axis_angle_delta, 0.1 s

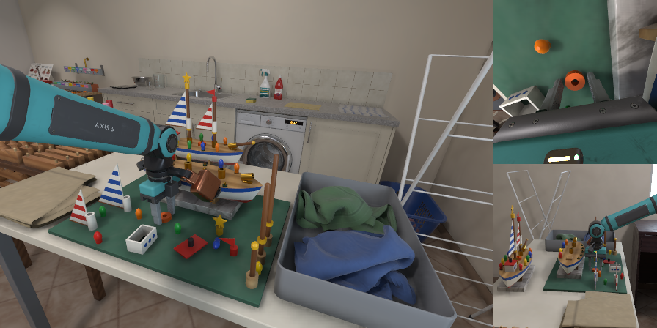R 715 75 27, 0 0 -100, 100 0 0, 47. Base. Camera 276 -338 443, 86 33 -40, 38 -92 5

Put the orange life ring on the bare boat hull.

position: 0.1 0.0 0.0; rotation: 0.99 -0.13 0.00 0.5; gripper: 0.7
